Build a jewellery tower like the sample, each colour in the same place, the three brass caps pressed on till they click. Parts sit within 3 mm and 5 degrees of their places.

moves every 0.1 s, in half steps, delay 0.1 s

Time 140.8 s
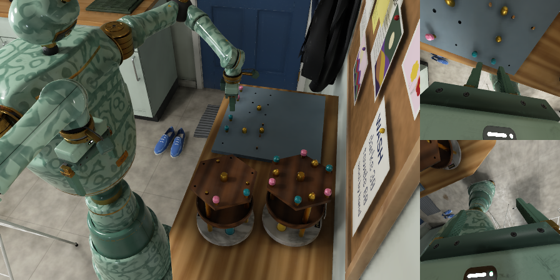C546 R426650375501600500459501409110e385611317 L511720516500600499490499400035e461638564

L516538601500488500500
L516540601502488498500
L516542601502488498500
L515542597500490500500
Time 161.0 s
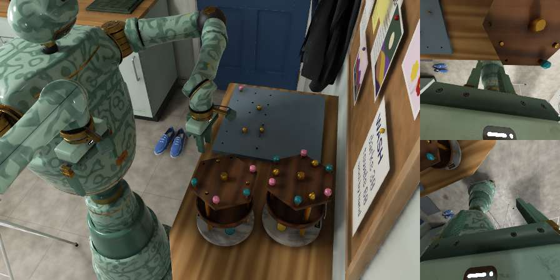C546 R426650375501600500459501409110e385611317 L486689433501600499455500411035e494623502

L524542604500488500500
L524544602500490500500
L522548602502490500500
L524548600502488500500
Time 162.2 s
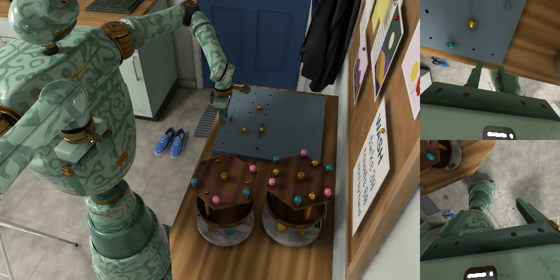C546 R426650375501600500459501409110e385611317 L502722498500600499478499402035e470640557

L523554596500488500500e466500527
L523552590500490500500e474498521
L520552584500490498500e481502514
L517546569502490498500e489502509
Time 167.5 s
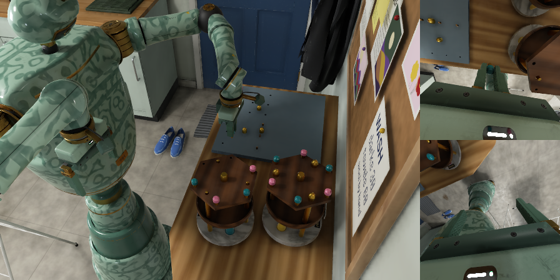C546 R426650375501600500459500409110e385610317 L506692444500600500463500407017e493627512

L493476406500510500500
L495486428500508500500
L497494452
L500500478
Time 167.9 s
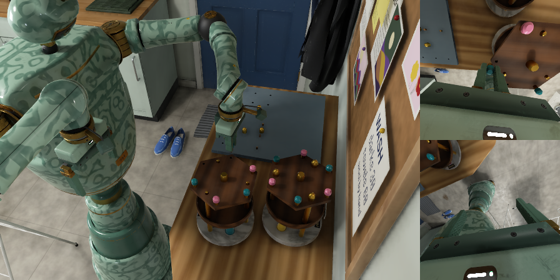C546 R426650375501600500459501409110e385610317 L505688427500600501457501410017e494626497

hold
hold
hold
hold
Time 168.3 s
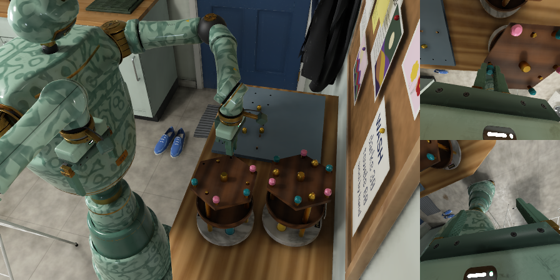C546 R426650375501600500459501409110e385610317 L505688425500600500457500410017e494626496

hold
hold
L498498504
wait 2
L500500500500502500500
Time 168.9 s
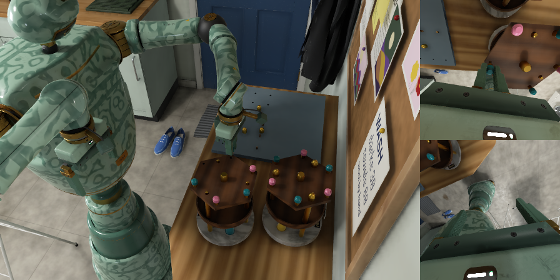C546 R426650375501600500459501409110e385610317 L505688425500600500457500410017e494626496

hold
L500504500
L498510500
L498514500
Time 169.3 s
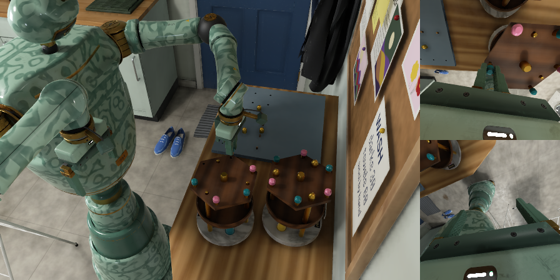C546 R426650375501600500459501409110e385610317 L505689425500600500456500410017e494627496

L498516500
L498516500
L498514502
L500510500
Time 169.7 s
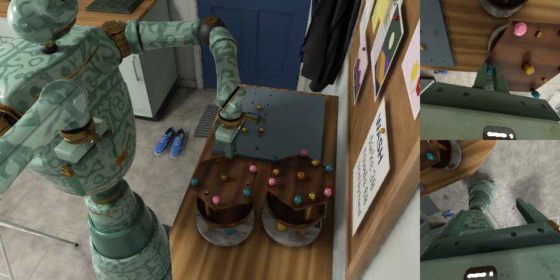C546 R426650375501600500459501409110e385610317 L505692425500600500456500410017e494629496

L500504500
hold
hold
hold
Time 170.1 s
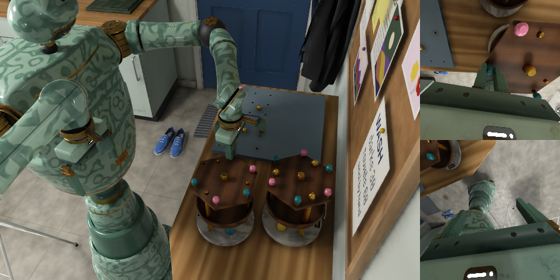C546 R426649375501600500459501409110e385610317 L505693425500600500456500410017e494629496

L500502500498500500518
hold
hold
hold
L498488502500498500500
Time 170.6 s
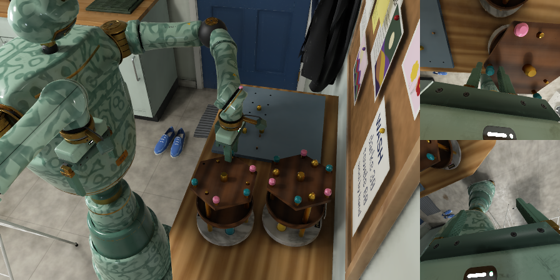C546 R426650375501600500459501409110e385610317 L505694425500600499456500410035e494629496

L498470504500496500500
L500462518500494500500
L500466542500492500500
L503480570500492500500
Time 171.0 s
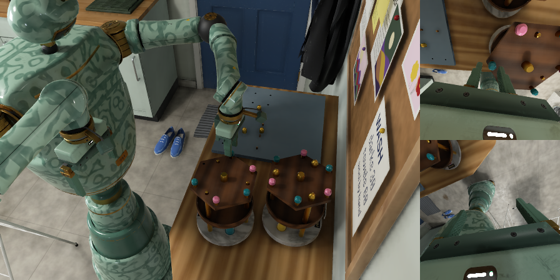C546 R426650375501600500459501409110e385610317 L505687429500600499460500408035e494625501

L507498594500492500500
L508512608502490500500
L509522610502490500500
L510528608502490500500
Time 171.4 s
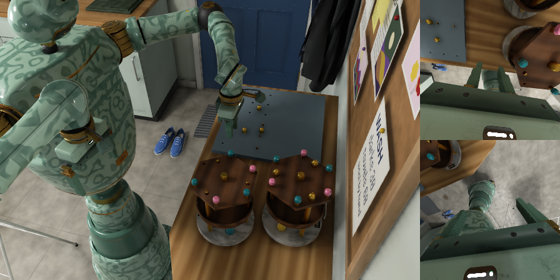C546 R426650375501600500459501409110e385611317 L507689450501600499466500406035e492626521

L512532605500490500500
L512534603500490500500
L514538603502490500500
L514540603502490500500
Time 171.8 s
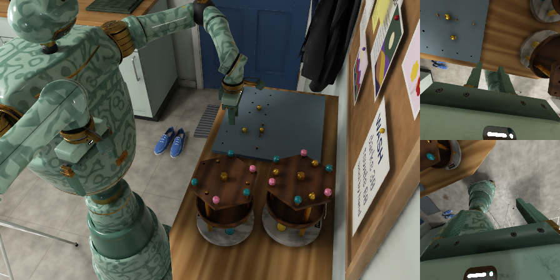C546 R426649375501600500459501409110e385611317 L510696472501600499473500404035e484631539

L514542601500490502500
L514540599500492500500
L514540601502492500500
L512540603502490500500
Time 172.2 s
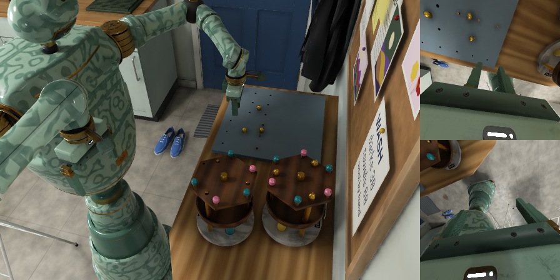C546 R426649375501600500459501409110e385611317 L513705493500600499480499402035e474635553

L512540601500490500500
L512540601500490500500
L512540601502490500500
L512538601502490500500
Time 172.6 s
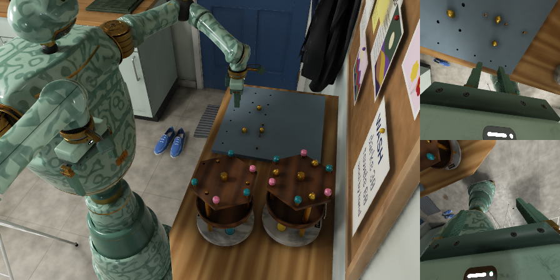C546 R426649375501600500459501409110e385610317 L515714515500600499487499401035e465637562

L512538601500490500500
L510538604500490498500
L510538602500492498500
L510538602500492500500
